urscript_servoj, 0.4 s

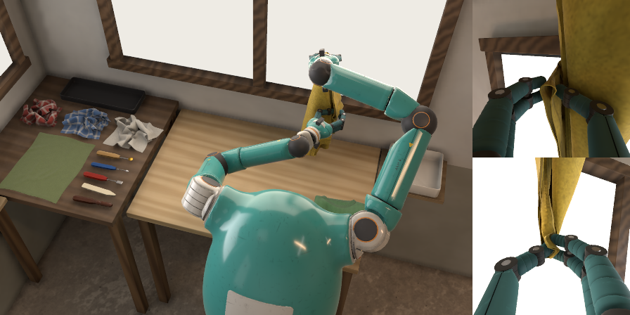R joints 141 49 -78 96 65 -81 -28, 598 3 1278, 88 8 -46, -21 95 -23, 0, tips 0 -5 142, 12 7 144, -12 6 144. L joints 70 27 -46 113 -9 -66 -32, 608 -57 1039, 92 -37 -11, 38 93 1, 10, tips 0 13 143, 12 -15 145, -12 -15 145. Torso joints 430. Base. Camera -830 -171 2407, 63 21 -75, 30 -95 -2
servoj([2.4616, 0.8488, -1.3679, 1.6830, 1.1309, -1.4118, -0.4811]) # right
rq_move(255) # right
set_thumb([0.000, -0.005, 0.142]) # right
set_index([0.012, 0.007, 0.144]) # right
set_middle([-0.012, 0.006, 0.144]) # right
servoj([1.2242, 0.4743, -0.8078, 1.9650, -0.1601, -1.1585, -0.5564]) # left
rq_move(234) # left
set_thumb([0.000, 0.013, 0.143]) # left
set_index([0.012, -0.015, 0.145]) # left
set_middle([-0.012, -0.015, 0.145]) # left
set_torso([0.430])
set_base([0.000, 0.000, 0.0000])

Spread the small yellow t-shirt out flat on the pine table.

set_thumb([0.000, 0.009, 0.134]) # right
set_index([0.012, -0.005, 0.139]) # right
set_middle([-0.012, -0.006, 0.139]) # right
rq_move(255) # left
set_thumb([0.000, -0.006, 0.135]) # left
set_index([0.012, 0.001, 0.140]) # left
set_middle([-0.012, 0.001, 0.140]) # left
